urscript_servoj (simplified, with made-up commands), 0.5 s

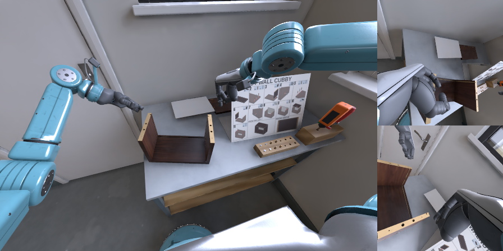R joints 139 63 -122 128 78 -59 54, 468 -232 1052, 0 0 -100, 97 26 0, 0, tips 21 44 80, 17 47 124, 6 43 74. L joints 68 14 -28 64 82 -97 64, 555 50 1022, -58 -78 -25, -61 20 76, 9, tips 17 -30 106, 18 -64 108, 6 -43 74. Torso joints 278. Base. Head -16 48. Camera 155 -22 1332, 64 -18 -74, -27 -96 0
right: servoj([2.4338, 1.0950, -2.1290, 2.2308, 1.3573, -1.0261, 0.9444])
right: rq_move(255)
right: set_thumb([0.021, 0.044, 0.080])
right: set_index([0.017, 0.047, 0.124])
right: set_middle([0.006, 0.043, 0.074])
left: servoj([1.1894, 0.2521, -0.4906, 1.1160, 1.4348, -1.6994, 1.1120])
left: rq_move(231)
left: set_thumb([0.017, -0.030, 0.106])
left: set_index([0.018, -0.064, 0.108])
left: set_middle([0.006, -0.043, 0.074])
set_torso([0.278])
set_base([0.000, 0.000, 0.0000])
set_head([-0.2785, 0.8357])

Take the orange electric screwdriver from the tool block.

right: set_thumb([0.021, 0.045, 0.080])
right: set_index([0.017, 0.048, 0.125])
left: servoj([1.2043, 0.2457, -0.5056, 1.1342, 1.4138, -1.6576, 0.7617])
left: set_middle([0.006, -0.044, 0.075])
set_base([0.000, 0.000, -0.0001])
set_head([-0.2811, 0.8351])
